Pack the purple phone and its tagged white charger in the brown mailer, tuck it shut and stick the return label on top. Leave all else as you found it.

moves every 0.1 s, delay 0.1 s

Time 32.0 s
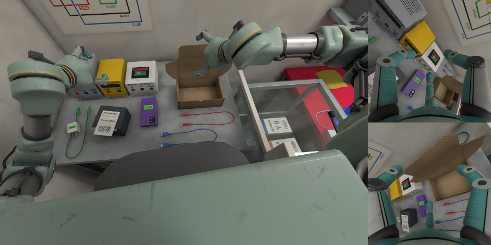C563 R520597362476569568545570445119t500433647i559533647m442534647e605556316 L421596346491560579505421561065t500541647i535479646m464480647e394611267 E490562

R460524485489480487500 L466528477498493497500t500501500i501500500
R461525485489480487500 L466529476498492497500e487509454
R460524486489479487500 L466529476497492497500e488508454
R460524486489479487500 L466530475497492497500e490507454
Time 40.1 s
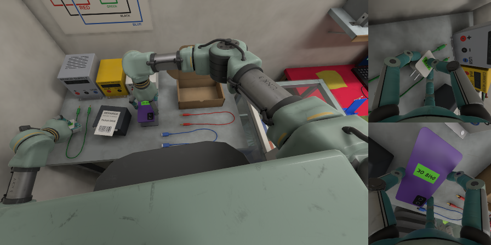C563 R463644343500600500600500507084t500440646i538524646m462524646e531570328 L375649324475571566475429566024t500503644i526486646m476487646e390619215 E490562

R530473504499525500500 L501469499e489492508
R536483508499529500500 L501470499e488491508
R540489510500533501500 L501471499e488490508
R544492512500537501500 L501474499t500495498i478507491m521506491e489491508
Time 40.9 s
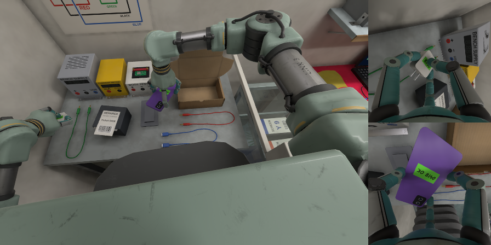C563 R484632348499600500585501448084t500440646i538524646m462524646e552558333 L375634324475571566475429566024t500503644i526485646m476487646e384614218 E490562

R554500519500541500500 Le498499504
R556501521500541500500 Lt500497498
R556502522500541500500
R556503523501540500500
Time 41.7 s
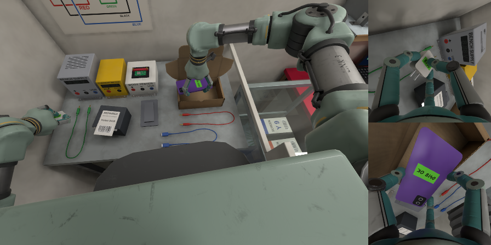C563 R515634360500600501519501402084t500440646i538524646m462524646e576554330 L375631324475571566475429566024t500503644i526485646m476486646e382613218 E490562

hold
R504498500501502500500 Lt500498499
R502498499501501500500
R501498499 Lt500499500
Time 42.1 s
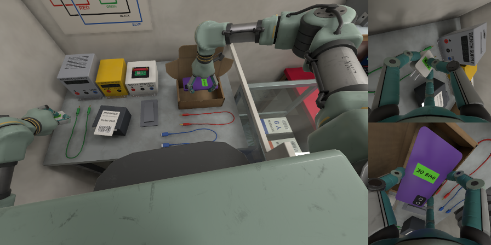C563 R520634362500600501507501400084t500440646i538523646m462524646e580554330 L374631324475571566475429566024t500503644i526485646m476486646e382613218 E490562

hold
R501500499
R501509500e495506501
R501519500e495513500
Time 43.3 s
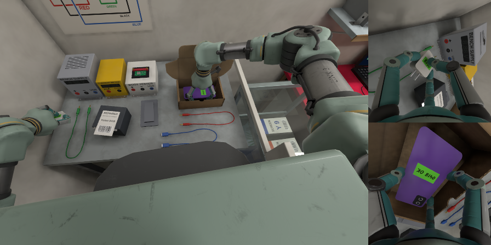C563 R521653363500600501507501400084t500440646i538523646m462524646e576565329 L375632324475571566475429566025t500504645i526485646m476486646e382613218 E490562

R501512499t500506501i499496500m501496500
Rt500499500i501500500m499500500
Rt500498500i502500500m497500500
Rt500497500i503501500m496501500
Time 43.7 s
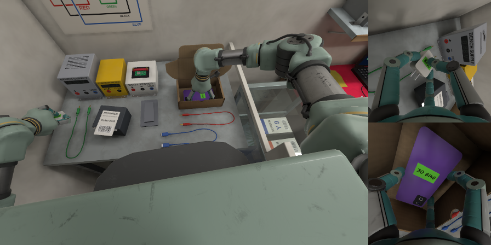C563 R521658363500600502507502400086t500438646i539524646m463525646e575569329 L375632324475571566475429566025t500504645i526485646m476486646e382613219 E490562

Rt500497500i505502500m495502500
Rt500491500i518509500m481508500
Rt500494500i520510500m479509500
Rt500500501i519510499m480509499
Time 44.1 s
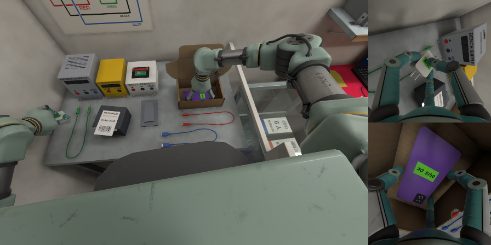C563 R521658363500600502507502400096t500433646i544526646m457527646e575569329 L375632324475571566475429566025t500504645i526485646m476486646e382613219 E490562

Rt500506500i512506498m487505498
Rt500506500i502501499
Rt500504500i495497501m499500500
Ri493496501m506497501
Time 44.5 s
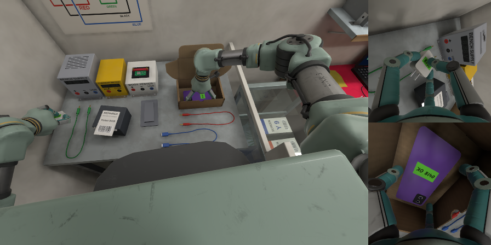C563 R521658363500600502507502400123t500435646i561535645m437535645e575569328 L375632324475571566475429566025t500504645i526485646m476486646e382613219 E490562

Rm508497501
R501499499500500501500i494497501m507497501
R501499499t500501500i496497501m505498501
Ri496498501m504498501
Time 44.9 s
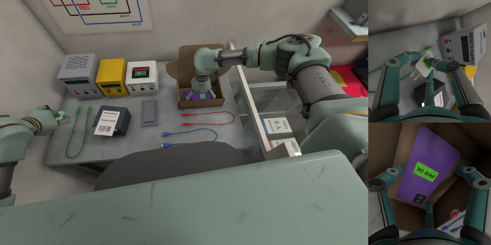C563 R521658363500600502507502400115t500436647i556533646m443533646e575569329 L375632324475571566475429566025t500504645i526485646m476486646e382613219 E490562

R501497499 L502498500
R501487499t500501500i496498501 L509498502500501500500
R501473499t500502500 L518498504500502500500
R501457499i500499500m499500500 L530498507500503500500e510511516
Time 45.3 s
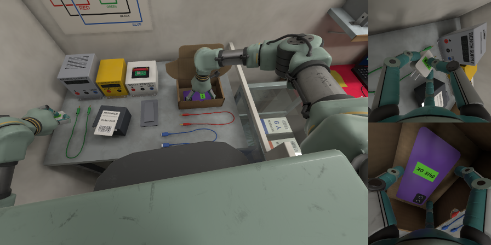C563 R521657363500600501507501400109t500436647i553531647m446531647e576568329 L375632324475571566475429566025t500504645i526485646m476486646e383614219 E490562

R503446498501500500500t500500501i502501499 L540498510500503500500e515515522
R510443496504499501500t500499500 L552498514500504500500e522520529
R521445492508497501500 L562498518500505500500e528523536
R537455486513495502500 L569497520500506500500e534525540
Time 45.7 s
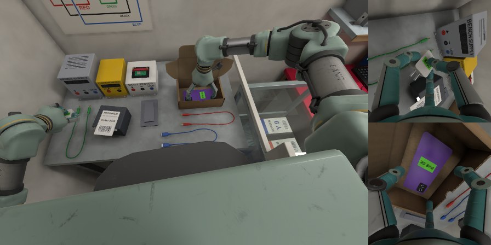C563 R521644363500600503507503400110t500437647i554531647m445531647e579560329 L385632327477571567477429567025t500504645i526485646m476486646e386617224 E490562

R551465481518493503500 L574497521500507500500e540525543
R560474477522492504500 L575497521500507500500e544524543
R563478476524491504500t500502500i498499500m501500500 L575497521500507500500e547522543
R560480477524490504500t500501500i499500500 L575497521500506500500e549519542
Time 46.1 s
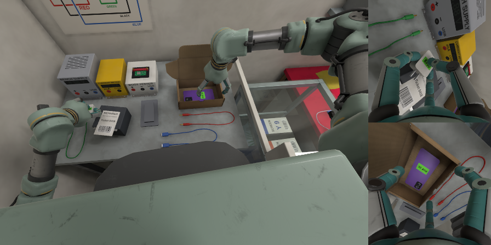C563 R533632359497598519512519403110t500436647i555532646m445531647e598553322 L406632333482571568481430568025t500504645i526485646m476486646e397625235 E490562

R554482480523490504500t500504500i497498500m503498500 L574498521500506500500e551516541
R542484486521490503500t500504501i495497501m505497501 L573498521500506500500e552513539
R532486492518490502500t500502500i497498500m502499500 L573498521500507500500e552510536
R522488497516491501500t500503500i497498500m503498500 L573498521500507500500e552507534
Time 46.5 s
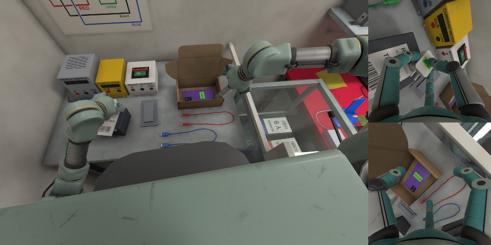C563 R550627354490590541521543412104t500440647i552530647m448530647e619554305 L428632339486571569486430570025t500504645i526485646m476486646e412630247 E490562

R517489499514491500500i496498500m503498500 L572498521500507500500e551504533
R513491500513491500500t500503500m504498500 L572499520500506499500
R511492501512492500500t500503500i496497500m504498500 L572498520501506499500
R510492502512492500500t500503500i497498500m504498500 L573498520501506499500
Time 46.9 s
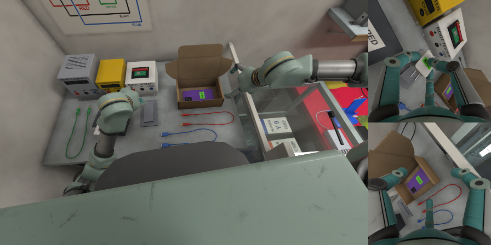C563 R556623354485583554529556422096t500443647i548528647m451528647e627555295 L450631346490571570491430571025t500504645i526485646m476486646e427632256 E490562

R509492503511492500500t500503500i496498500m504498500 L573497520501507500500
R508492503511492500500t500503500i496498500m504498500 L573498521500507500500
R508493503511492500500t500507500i496498500m504498500 L572498520500507500500
R507493503511493500500t500504500i496498500m504498500 L572498521500506500500
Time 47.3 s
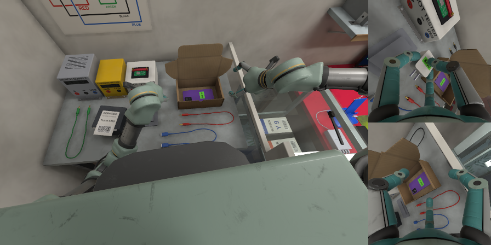C563 R559621355480576562535564432087t500447647i544525647m456526647e631555289 L472631352495571570495429571025t500504645i526485646m476486646e440630265 E490562

R508493503511493500500t500505500i496497500m504498500 L572498520500506500500
R507493503510493500500t500505500i496497500m504497500 L573498520500506500500
R507493503511492500500i496497500m504497500 L571497520501507499500
R507493503511492500500t500505500i496498500m505497500 L565497518501506499500e530475530
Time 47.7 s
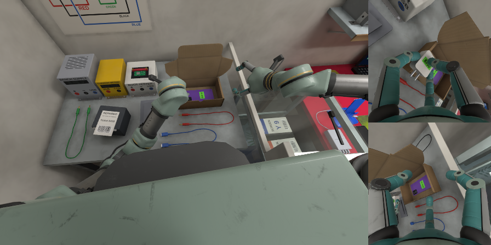C563 R561619356475569568540571442076t500453647i539522647m460523647e633555283 L494631358499571570500430571025t500504645i526485646m476486646e453625273 E490562

R507493503511492500500t500505500i495498500m505498500 L554498515501505499500e519474531
R507493503510493500500t500505500i496498500m504498500 L539498510500504500500e512478526
R506493502508494500500t500502499m502499499 L526498506
R503495501506495500500t500506499i492495498m509495498 L517498504
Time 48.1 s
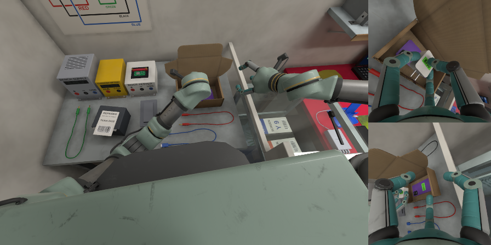C563 R563617358469561573544577454064t500459647i534520647m465520647e635555278 L513631364503571571503429571025t500504645i526485646m476486646e460618281 E490562

Rt500503499i497498499m503498499 L513498503500502499500
Rt500507499i492496498m508495498 L512498502
Rt500499501i503502501m497502501 L510498502e502490510
Rm496502501 L507498501500501500500
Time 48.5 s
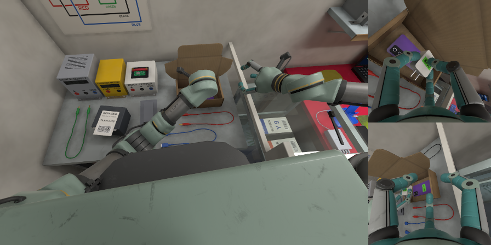C563 R564616358466557575546579460052t500464646i529517645m471517646e636555276 L518631365505571570505430571025t500504645i526485646m476486646e463616284 E490562

Ri505503501
L501499499
hold
hold
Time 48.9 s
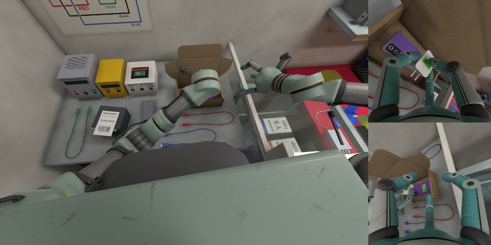C563 R564617358466557575546579460059t500463647i532519646m468519646e636555276 L520631366505571570505430571025t500504645i526485646m476486646e463614286 E490562

hold
L499498499
hold
L498498499
R498498499 L497498499
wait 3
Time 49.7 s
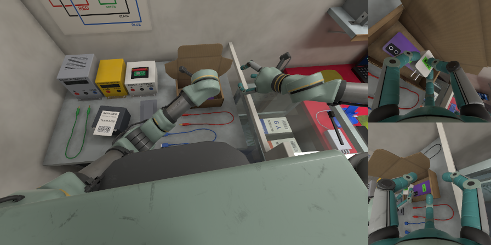C563 R564617358466557575546579460059t500463647i533519646m467519646e636555276 L520631366505571570505430571025t500504645i526485646m476486646e463614286 E490562

hold
L498507502
L497515506
L496525510
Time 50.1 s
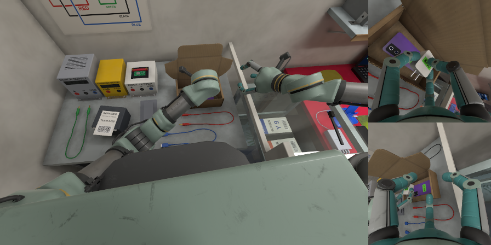C563 R564616359466557575546579460059t500463647i533519646m467519646e636555276 L520632366505571570505430571025t500504645i526485646m476486646e462614286 E490562

L496530512
L497532512501499500500
L497532510
L498530508
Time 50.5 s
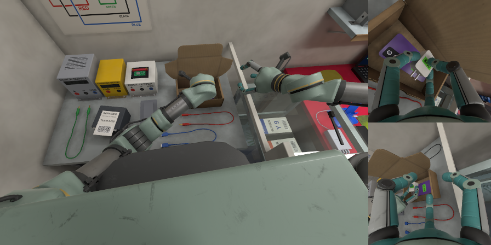C563 R564616359466557575546579460059t500463647i533519646m467519646e636555276 L519641370505571570505430571025t500504645i526485646m476486646e460614287 E490562

R499499498 L498527505
L498522503
L499517501i484506493m517504493
Lt500499500i494501498m506501498
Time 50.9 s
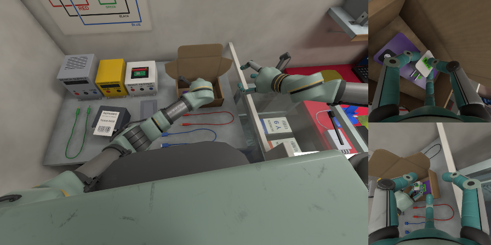C563 R564617358466557575546579460059t500463647i533519646m467519646e636555276 L518650372504571571505429570025t500504645i526485646m476486646e460613287 E490562

Lt500501500i500499500m499500500
Lt500502500i501499500m498499500
L499500498t500504500i502499500m498498500
Lt500505501i503498500m497498500
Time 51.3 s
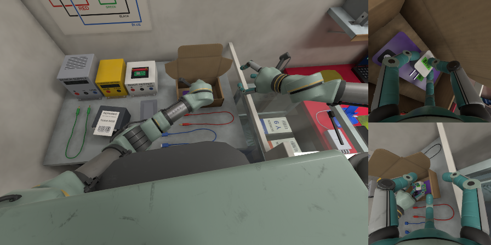C563 R564617358466557575546579460059t500463647i533519646m467519646e636555277 L519652372504570571505429570029t500505645i528484647m473486646e460614287 E490562

Lt500524501i510494500m490493500
Lt500527501i515491500m485491500
Lt500526501i511494500m490494500
Li504498500m496498500
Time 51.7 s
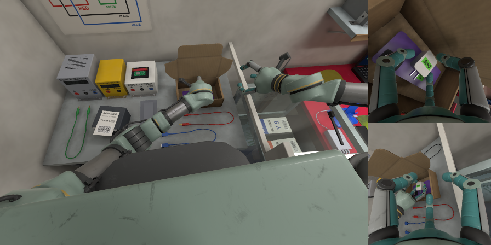C563 R564617358466557575546579460059t500463647i533519646m467519646e636555276 L519652372505571571505429570062t500529646i539478647m463479647e460614287 E490562

Li499500500m502501500
Lm504502500
Lm505503500
hold
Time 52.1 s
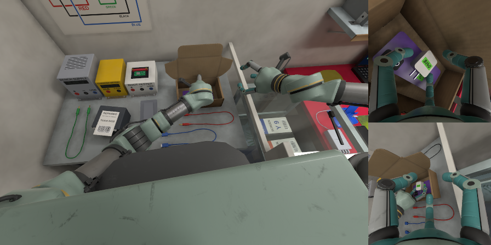C563 R564617358466557575546579460059t500463647i533519646m467519646e636555276 L519652372504571571505429570068t500539647i540477647m464479647e460614287 E490562

hold
hold
L499488496i499499500
L500476493
L500461487i499500500
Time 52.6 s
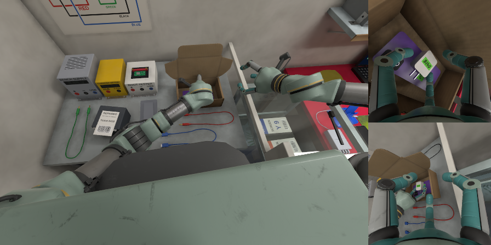C563 R564617358466557575546579460059t500463647i533519646m467519646e636555276 L519652372504571571505429570066t500539647i540477647m466480647e460614287 E490562

L501450482i498502500
L501441478502500500500i496503500
L501435478504499500500i495503500
L500431486510497500500
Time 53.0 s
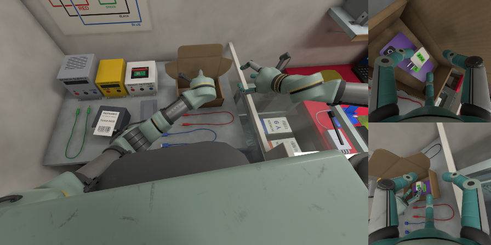C563 R564617358466557575546579460059t500463647i533519646m467519646e636555276 L519639368505570571505429570065t500539647i538478647m466481647e460615286 E490562

L499430495515496500500t500501500i498501500
L499429504520494501500
L498430510523494501500
L498430512524493501500
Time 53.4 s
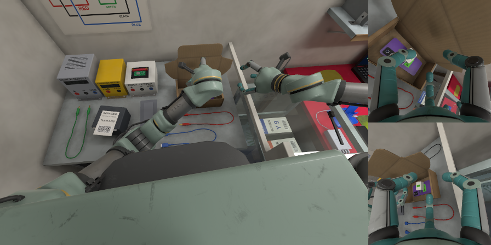C563 R564617359466557575546579460059t500463647i533519646m467519646e636555277 L519619366503561579503421561063t500539647i534480647m466481647e463614286 E490562

L498431514525494500500m499499500
L498434520524494500500
L497440527522494500500
L497458536516496500500
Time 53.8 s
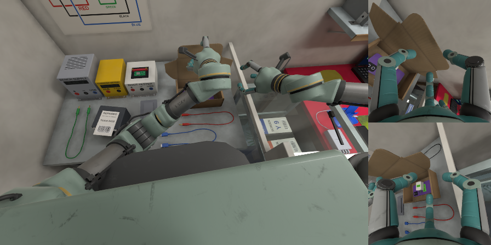C563 R564617359466557575546579460059t500463647i533519646m467519646e636555277 L519598370497540592499408540063t500540647i534480647m466480647e465609291 E490562

L495476541510497500500
L495490537
L495496528
L497498515
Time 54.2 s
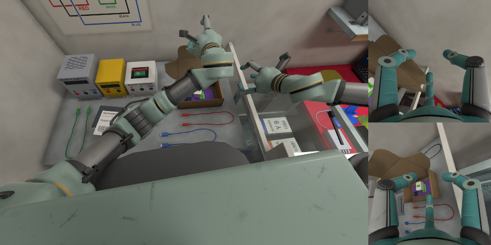C563 R564617358466557575546579460059t500463647i533519646m467519646e636555277 L518587382493527596498404527063t500540647i534480647m465480647e464600298 E490562

hold
R499498498 L499498501
hold
L499499499
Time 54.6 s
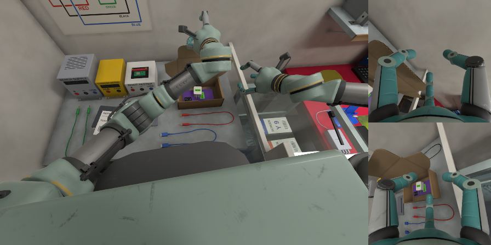C563 R564617358466557575546579460059t500463647i533519646m467519646e636555276 L517587386493526596498403526063t500540647i534480647m465480647e463598300 E490562

hold
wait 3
L500499497
hold
hold
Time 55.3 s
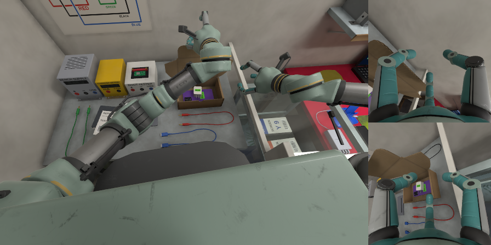C563 R564617358466557575546579460059t500463647i533519646m467519646e636555276 L517587386493526596498403526063t500540647i534480647m465480647e463598300 E490562

hold
hold
L499505498
L500511498
L500515495
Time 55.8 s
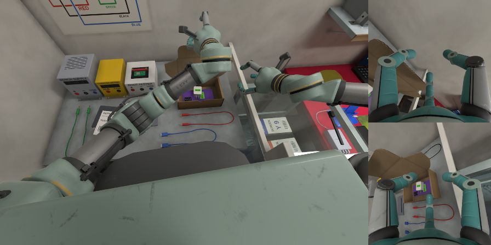C563 R564617358466557575546579460059t500463647i533519646m467519646e636555276 L518587386493526596498403526063t500540647i534480647m465480647e463598300 E490562

L500514492
L501510486
L501508482
L502511477i500498500
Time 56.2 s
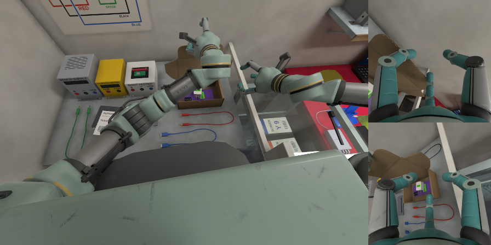C563 R564617358466557575546579460059t500463647i533519646m467519646e636555276 L518592385493526596498403526062t500540647i534482647m465481646e463600298 E490562

L502515475
L502522475i501495500m500495500
L501527476m499494501
L500534480i502492501m498492501
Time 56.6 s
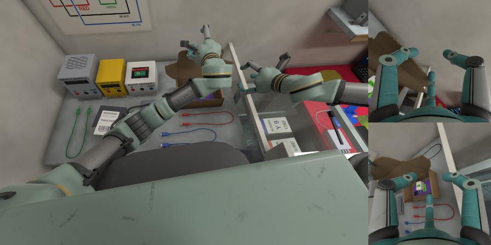C563 R564616359466557575546579460059t500463647i533519646m467519646e636555277 L519594378493525597498403525059t500540647i535488646m466487646e463605295 E490562

L500539485i502488502m498486502
L499544491i502483503m497481503
L499540495i502484502m497482502
L498532498i500488501m496488501
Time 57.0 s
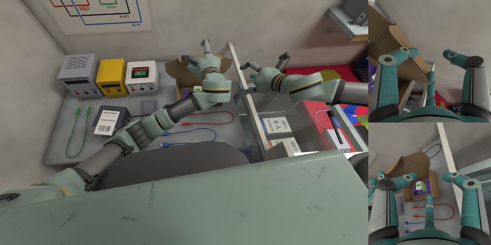C563 R564617359466557575546579460059t500463647i533519646m467519646e636556278 L519603373493526596498403526061t500540647i535483646m467483646e462610291 E490562

L498526499i500492500
L498518499i500494500m497495500
Li500496500
Li500497500
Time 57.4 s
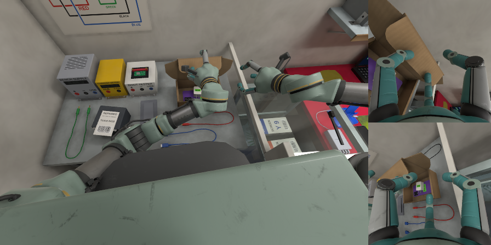C563 R564617359466557575546579460059t500463647i533519646m467519646e636555277 L519612372493526596498403526068t500540647i535475647m465475647e460613288 E490562

Li499498500m499499500
Li499499500
Li499500500m500501500
Lm500502500
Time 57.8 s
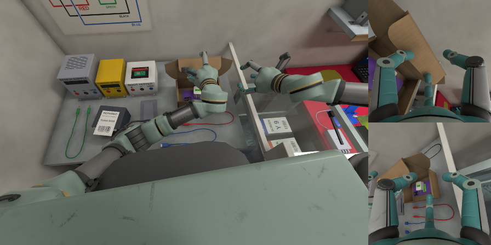C563 R564617359466557575546579460059t500463647i533519646m467519646e636555277 L519613372493526596498403526068t500540647i534475647m464475647e460613288 E490562

R499498499 Li500501500m501502501
R500498504501500499500 L500498490i500501500m501503500
R501498510502500498500 L500496479i500501500
R501497516 L494495466499502502500i500501500m501501500
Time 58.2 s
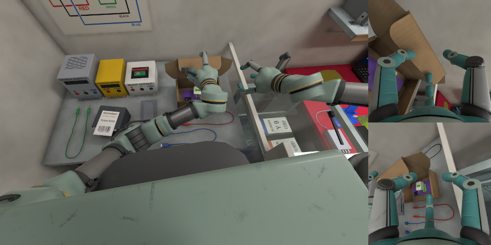C563 R564617359466557575546579460059t500463647i533519646m467519646e636555277 L519613372493526596498403526065t500540647i534478647m464478647e460613288 E490562

R502497519503500497500 L485495457497505503500t500499500i500501500m502501500
R502496523503500497500 L469497456494509506500e461519484
R503496528504500496500 L454499459491513509500i499501500m502501500
R503495532505500496500 L442502465489516511500m501501500
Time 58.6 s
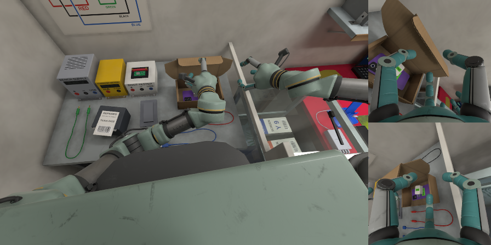C563 R565616364468556576548579462059t500463647i533519646m467519646e635556279 L516612361496528596501404528063t500539647i534480647m466480647e455619282 E490562

R504496534505500496500 L436503470488517513500
R503496534505500496500 L434503483488517514500
R503497534504500496500 L434502499490516515500t500499500i500501500
R502497533504500496500 L438500519492515514500
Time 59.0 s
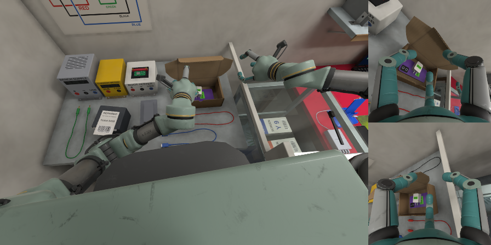C563 R567615374470554579551579466059t500463647i533519646m467519646e633557285 L499614352507540592518409538061t500539647i533480647m467481647e434621279 E490562

R502498532504500496500 L444499536494513513500
R499498530 L449498548496511512500
R497499526 L452497554497509512500
R495500524 L458498555498508510500
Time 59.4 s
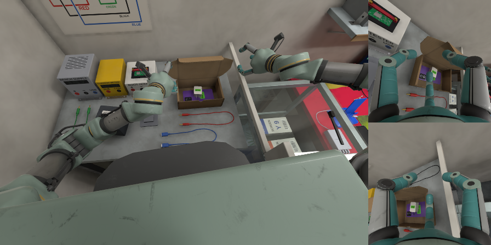C563 R568615385472552580554578469059t500463647i533519646m467519646e629557290 L482615360514548587537416540060t500538647i533481647m467481647e413610284 E490562

R494501521 L464498554498507509500
R495500517501500500500 L476500551
R495500513 L487501547499503504500
R497499510 L495501538
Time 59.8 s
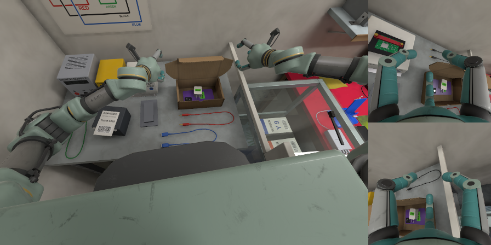C563 R566616392472552581555578469059t500463647i533519646m467519646e626558295 L471615377516551585549422539060t500538647i533481647m467481647e403597290 E490562

R497500508 L499501527
R497499505 L500500516
hold
hold
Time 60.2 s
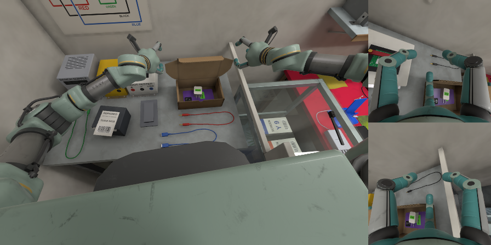C563 R566616395472551581555578470059t500463647i533519646m467519646e624558297 L470616388516552584550423538060t500538647i533481647m467481647e406593295 E490562

hold
hold
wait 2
R492499499 L505498497500500499500
R485499498500499500500 L509499495
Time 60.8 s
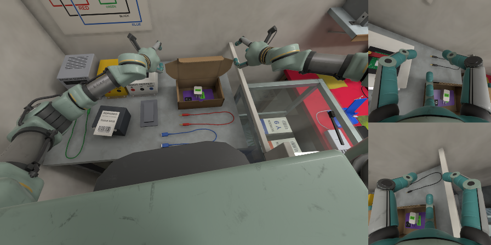C563 R566616395472551581555578470059t500463647i533519646m467519646e624558297 L470616388516552584550423538060t500538647i533481647m467481647e406593295 E490562

R482499493499499500500 L512499488498501498500
R484499487498499501500 L511500482497501497500
R487499479496499502500 L512500478495501496500
R486499473495499503500 L515500476494500495500e505507498
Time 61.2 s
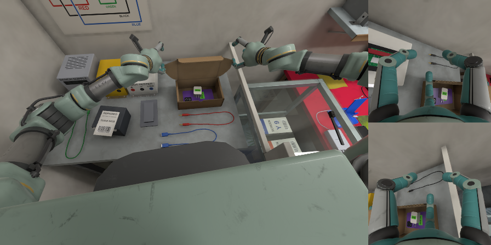C563 R562616394471552580555578469058t500463647i533519646m471521646e623559298 L473616385517553583549423539059t500538647i533481647m470479647e407594294 E490562

R483500471491500504500m494498501 L520501478491500493500e511506502
R478501473488501505500m493499501 L524501481488499492500m493502501
R473501479483502505500m490498501e488482517 L527501487484498493500m489505501
R472502486481503502500m490498501 L526502495482497496500m488504501
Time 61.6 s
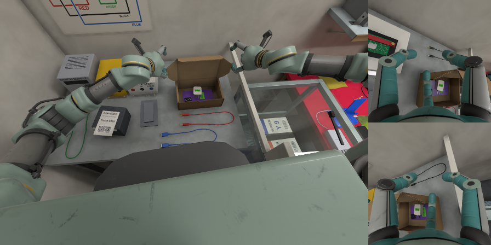C563 R558617387469557577553577464057t500463647i533519646m474522646e625557298 L477617380520558579546423545057t500538647i533481647m475478646e408595295 E490562

R472502493480502498500m490497501 L525501499482498500500m490503501
R474501496482501495500m492496501 L522500501483499502500m492503500
R481499497486500495500m494496501 L516499500488500503500
R488498497492500496500 Lm497502500
